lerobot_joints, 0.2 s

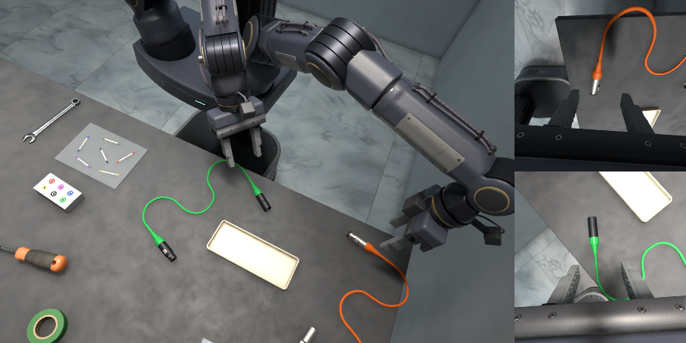R joints -87 64 -43 79 41 43 156, 344 312 94, 22 37 -90, 86 -52 0, 56. L joints 38 43 -55 48 41 96 12, 343 661 100, 12 -28 -95, 99 -1 13, 56. Torso joints 422. Camera 725 519 721, -49 -22 -85, -51 86 8
{"right_j1.pos": -86.7, "right_j2.pos": 64.3, "right_j3.pos": -42.6, "right_j4.pos": 79.0, "right_j5.pos": 40.8, "right_j6.pos": 43.2, "right_j7.pos": 156.2, "right_grip.pos": 51, "left_j1.pos": 37.9, "left_j2.pos": 43.0, "left_j3.pos": -55.5, "left_j4.pos": 47.7, "left_j5.pos": 41.1, "left_j6.pos": 96.3, "left_j7.pos": 11.5, "left_grip.pos": 51, "t1.pos": 421.6}

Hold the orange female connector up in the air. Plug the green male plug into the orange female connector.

{"right_j1.pos": -86.1, "right_j2.pos": 68.2, "right_j3.pos": -42.8, "right_j4.pos": 74.0, "right_j5.pos": 40.0, "right_j6.pos": 47.3, "right_j7.pos": 159.7, "right_grip.pos": 51, "left_j1.pos": 37.4, "left_j2.pos": 45.2, "left_j3.pos": -56.0, "left_j4.pos": 46.0, "left_j5.pos": 39.2, "left_j6.pos": 94.0, "left_j7.pos": 10.0, "left_grip.pos": 51, "t1.pos": 421.7}
